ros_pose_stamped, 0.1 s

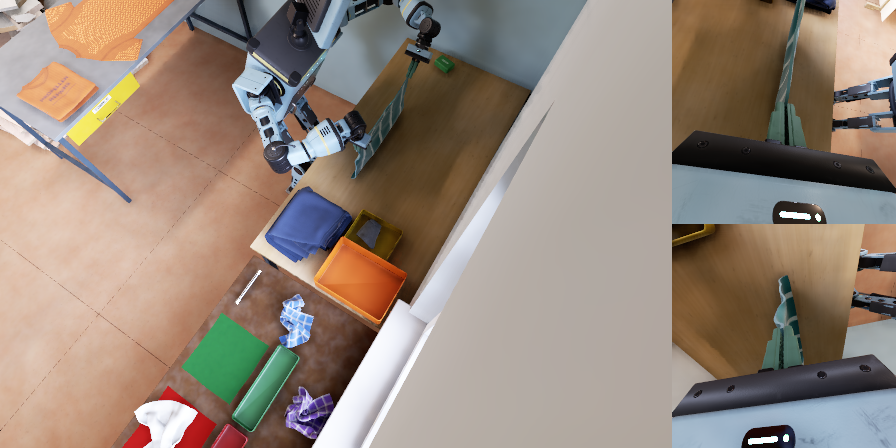R 488 -192 260, 0 16 -99, -100 0 0, 3. L 491 258 265, 0 -72 -70, -100 0 0, 2. Base. Camera 960 -1039 1725, -23 32 -92, 85 53 -3
right_pose: {position: {x: 0.4882, y: -0.1918, z: 0.2603}, orientation: {x: -0.703, y: 0.707, z: 0.058, w: 0.055}}
right_gripper: {position: 0.0026}
left_pose: {position: {x: 0.4909, y: 0.2583, z: 0.2648}, orientation: {x: 0.652, y: -0.650, z: 0.277, w: 0.274}}
left_gripper: {position: 0.0021}
base: {forward: 0.0000, left: 0.0000, turn_left: 0.000}

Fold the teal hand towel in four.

right_pose: {position: {x: 0.5143, y: -0.1926, z: 0.2433}, orientation: {x: -0.700, y: 0.709, z: 0.061, w: 0.060}}
right_gripper: {position: 0.0004}
left_pose: {position: {x: 0.5164, y: 0.2585, z: 0.2478}, orientation: {x: 0.653, y: -0.650, z: 0.277, w: 0.273}}
left_gripper: {position: 0.0000}
